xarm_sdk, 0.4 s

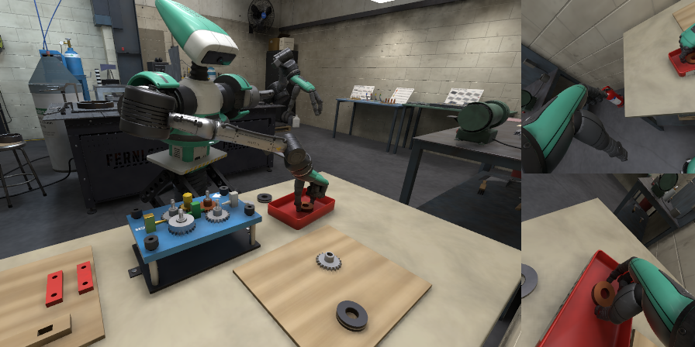R 525 -83 20, 0 0 -100, 31 95 0, 32, tips 16 14 125, 15 77 125, 6 45 63, -10 43 56, -22 42 51. L 379 228 252, 1 0 -100, -100 0 -1, 96, tips 15 12 123, 21 -106 124, 4 -106 125, -13 -107 122, -28 -104 102. Base. Camera 728 -752 383, -44 82 -36, 87 49 3
right.set_servo_cartesian([524.9, -83.3, 20.1, -179.8, 0.3, 162.2])
right.set_gripper_position(284)
right.move_thumb(15.6, 14.2, 124.7)
right.move_index(14.8, 77.4, 125.5)
right.move_middle(6.5, 45.3, 62.8)
right.move_ring(-10.5, 43.3, 55.7)
right.move_little(-21.9, 41.8, 50.8)
left.set_servo_cartesian([378.9, 228.2, 251.9, -179.7, 0.0, -90.0])
left.set_gripper_position(850)
left.move_thumb(15.0, 12.0, 123.1)
left.move_index(21.1, -105.7, 124.2)
left.move_middle(4.0, -106.2, 125.3)
left.move_ring(-12.6, -106.9, 121.5)
left.move_little(-28.2, -104.4, 102.2)
base.move(0.0, 0.0, 0.0)

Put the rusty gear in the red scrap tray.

right.set_servo_cartesian([525.3, -83.5, 50.3, -179.8, 0.3, 162.2])
right.set_gripper_position(327)
right.move_thumb(15.6, 10.2, 124.7)
right.move_index(14.8, 82.2, 125.5)
right.move_middle(6.5, 43.4, 71.6)
right.move_ring(-10.4, 41.2, 63.0)
right.move_little(-21.6, 39.7, 56.7)
left.set_servo_cartesian([378.5, 228.1, 252.1, -179.6, 0.0, -90.0])
base.move(-0.1, 0.0, 0.0)
